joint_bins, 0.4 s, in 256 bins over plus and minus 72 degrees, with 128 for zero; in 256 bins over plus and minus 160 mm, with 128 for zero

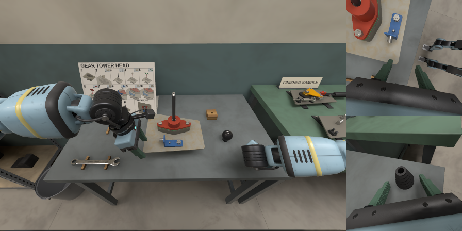R joints 107 50 -125 111 -149 93 141, 475 -416 794, 38 -68 -62, -87 -50 1, 78. L joints 112 42 -95 117 -92 70 -12, 435 111 916, 2 -26 -96, -100 -5 -1, 60. Torso joints 425. Base. Head 0 46. Camera 185 0 1336, 70 0 -72, 0 -100 0

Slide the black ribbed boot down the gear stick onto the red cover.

126 128 128 122 126 123 127 182 128 128 128 128 128 128 128 139 128 128 128 128 128 128
